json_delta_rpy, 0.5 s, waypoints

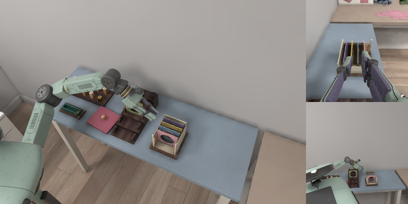R 493 -533 1079, -30 -73 -61, -92 38 0, 22. Base. Camera -169 -607 1996, 62 7 -78, 6 -100 -4

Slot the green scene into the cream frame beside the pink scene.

{"arm": {"position": {"x": 100.5, "y": 103.5, "z": 0.9}, "rotation": {"roll": 1.7, "pitch": -0.5, "yaw": -0.4}}, "base": {"forward": 0.2, "left": 0.0, "turn_left": 0.0}}
